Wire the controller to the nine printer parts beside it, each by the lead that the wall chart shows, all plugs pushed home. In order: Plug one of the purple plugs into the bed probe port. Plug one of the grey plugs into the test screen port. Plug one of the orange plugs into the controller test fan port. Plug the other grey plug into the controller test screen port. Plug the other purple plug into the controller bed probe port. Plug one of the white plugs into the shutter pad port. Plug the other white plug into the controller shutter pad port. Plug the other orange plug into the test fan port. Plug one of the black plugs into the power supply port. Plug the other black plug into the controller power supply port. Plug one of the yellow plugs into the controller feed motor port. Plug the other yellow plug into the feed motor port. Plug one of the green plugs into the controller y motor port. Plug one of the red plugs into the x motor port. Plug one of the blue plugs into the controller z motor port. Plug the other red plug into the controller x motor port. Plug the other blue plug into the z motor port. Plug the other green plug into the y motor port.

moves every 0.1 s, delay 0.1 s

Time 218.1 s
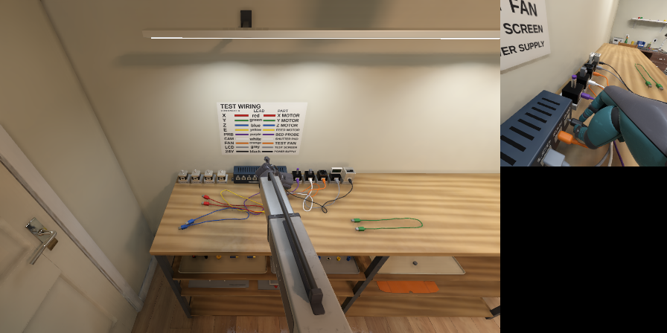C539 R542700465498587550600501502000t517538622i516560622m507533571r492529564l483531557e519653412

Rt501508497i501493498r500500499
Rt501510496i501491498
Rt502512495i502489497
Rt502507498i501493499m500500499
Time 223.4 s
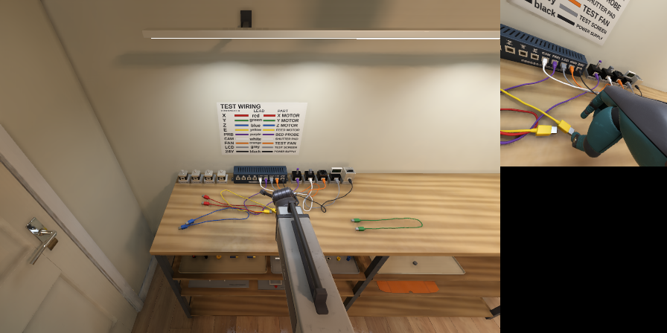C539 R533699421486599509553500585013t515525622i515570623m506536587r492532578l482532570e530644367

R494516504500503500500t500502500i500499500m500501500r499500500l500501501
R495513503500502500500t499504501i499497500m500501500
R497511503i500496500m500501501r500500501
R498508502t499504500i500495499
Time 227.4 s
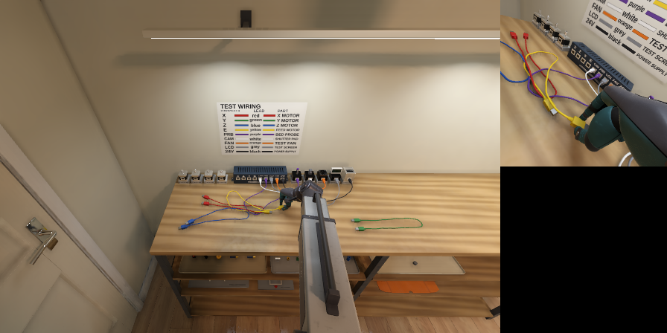C539 R538703426485599493460500591000t515535622i516561622m507532570r492529564l483531556e555648381

R507501504499470500500
R506502503499474501500
R505504503499479501500
R503506502499487500500
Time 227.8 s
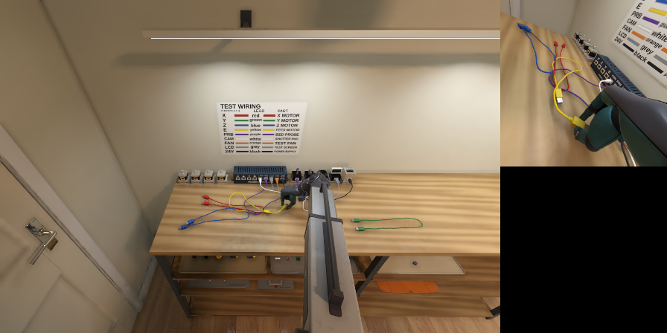C539 R541704427488599487426500568000t515535622i516561622m507532570r492529564l483531557e564649393

R501508501t502514495i502489497l501500500
R500510500499499500500t501508497i501495499m500500499
R500510500t500505498i500497499
R500506501500500500500t500502500i500499500m500501500r500500499l500500501
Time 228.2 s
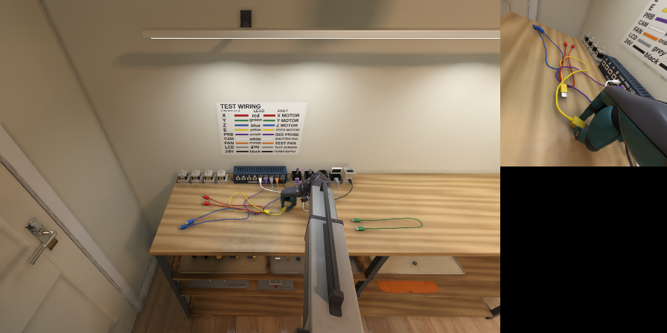C539 R542707427489598486421501561000t515535622i516561622m507532570r492529564l483531556e566652397

R500502501t500501500i500499500m500500501r500500501
Rt500499500i500499500r500500501
Ri500499500r499500500
R500500501t500498500i500501500r500500499
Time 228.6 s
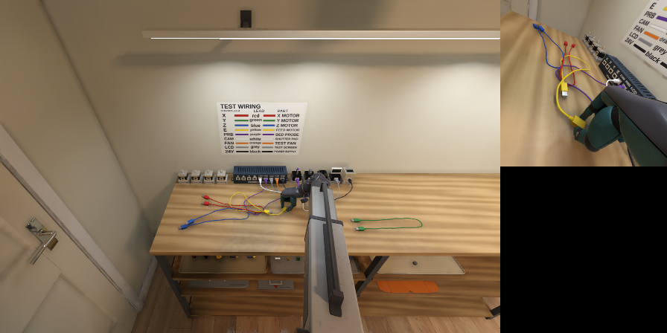C539 R542708427489598486421500561000t515535622i516563622m507532571r493529565l483531557e566653397

R500497501t499496500i499502500
R502490503t499492500i499506501m500501503r500500503l500500503
R505483507t500491500i500508501m500502506r499501506l500499506
R508479511t500494500m500501506l500501507
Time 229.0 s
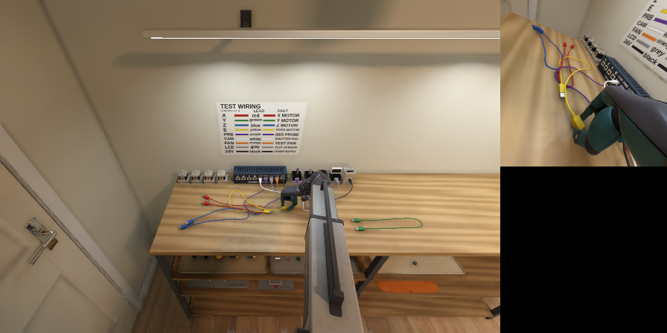C539 R542705428489598486421500561006t514529622i515567623m507533572r492529566l483531558e566651397

R510478513i500503500m499502510l500501505
R507483510m499502508r500501503l500502508
R503492505m500502507r500501503
R501497502m500501504r500501503
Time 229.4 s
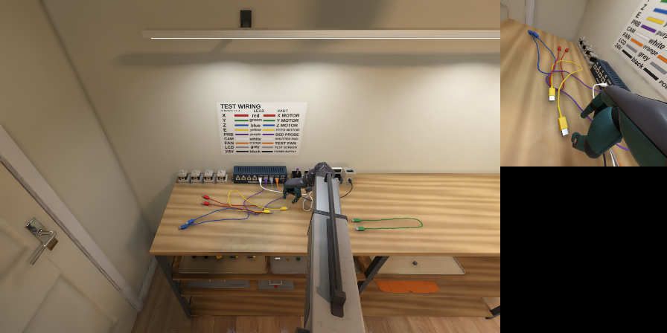C539 R545697432489598486421500561014t515524622i515571623m506535583r492530573l482531566e569644402

Rr499501503
Rm500501502l500501502
Rr500500502
R502500500500502500500r500500501
R511499498499513501500l501500501
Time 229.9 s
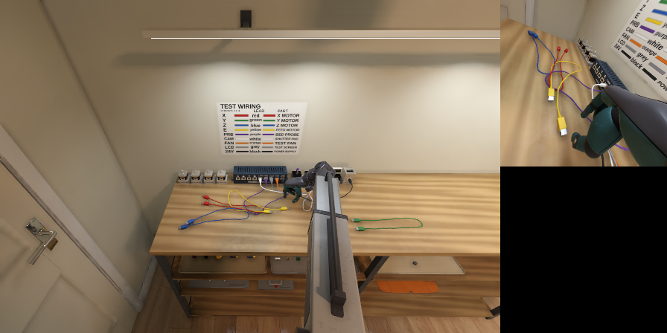C539 R546697433489598486421500562014t515524622i515571623m507537587r491531578l481532570e570643402

R520497495498524502500i500499500
R524496493498529503500
R525497493498529503500
R525497493498529503500
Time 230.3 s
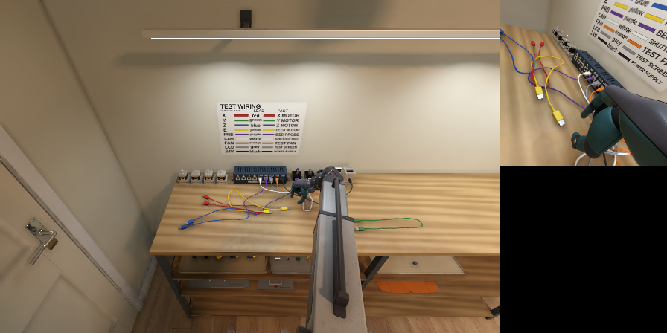C539 R554695430481598488447500585014t515524622i515570623m507537587r491531578l482532571e574643393

R525496493499531503500
R525496493499532503500
R526496493500531503500
R524497493500530503500
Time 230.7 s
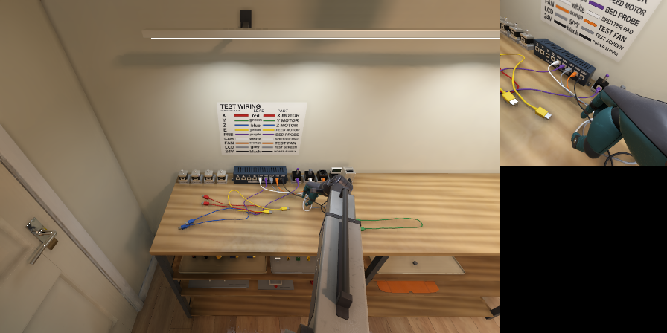C539 R565694428473596497490501600014t515524622i515570623m507537587r491531578l482532571e577642381

R523497493500529502500
R524497493501529502500
R524496492501530503500
R524497492501532503500
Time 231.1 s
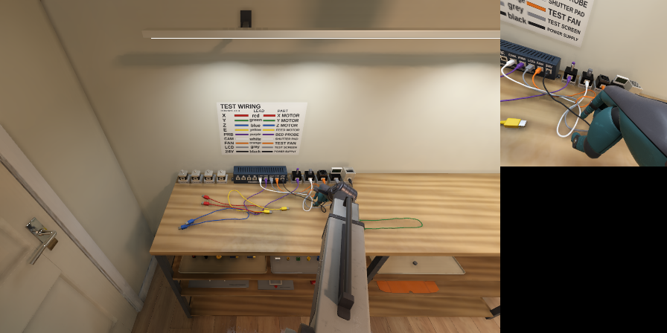C539 R575692425469595511533500594014t515524622i515570623m507537587r491531578l482532571e576641371

R524497493502532502500
R524497493502532502500
R524497492502531502500
R522497493502530501500
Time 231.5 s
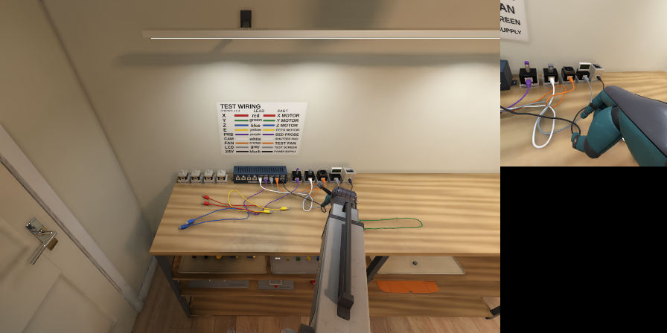C539 R586690422474593527573501569014t515524622i515570623m507537587r491531578l482532571e573640365

R521497494502529501500
R521497494503530501500
R523497493503531500500
R523497493503532500500
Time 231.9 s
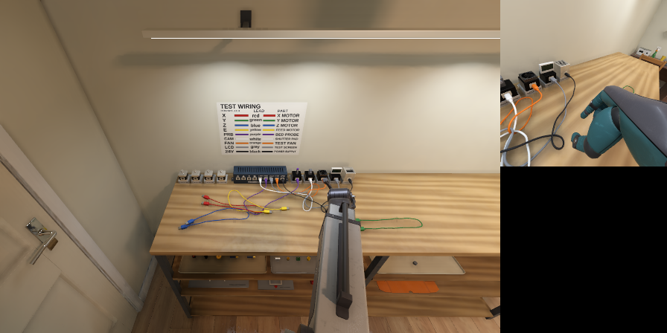C539 R596689419486590540595501531014t515524622i515570623m507537587r491531578l482532571e570640364

R523497494503532500500
R522497495502531499500
R520497495502529498500
R520497495502530498500
